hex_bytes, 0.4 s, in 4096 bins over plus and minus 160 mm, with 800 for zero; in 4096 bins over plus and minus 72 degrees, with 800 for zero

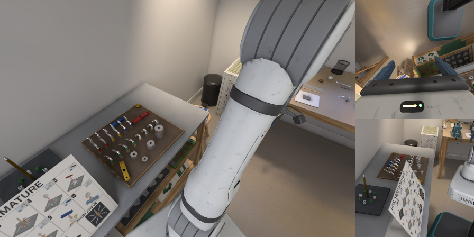R 338 532 444, 0 100 0, -82 0 -57, 110. Base. Camera 781, 0 72 69, 100 0 0

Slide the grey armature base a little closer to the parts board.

7F88017FD800800800000AF9829974
